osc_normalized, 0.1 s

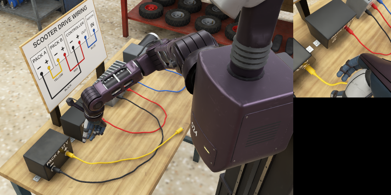R 336 -402 145, 47 32 -82, -53 -64 -56, 26, tips 13 20 104, 20 59 105, 5 59 105, -8 34 56, -18 33 50. Base. Camera 382 405 1072, -23 -69 -68, -95 32 0

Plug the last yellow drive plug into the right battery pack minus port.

[-0.005, 0.003, 0.005, 0.000, 0.000, 0.000, 0.34, 0.000, 0.000, 0.000, 0.000, 0.000, 0.000, 0.000, 0.000, 0.000, 0.000, 0.000, 0.000, 0.000, 0.000, 0.000, 0.000, 0.000, 0.000]
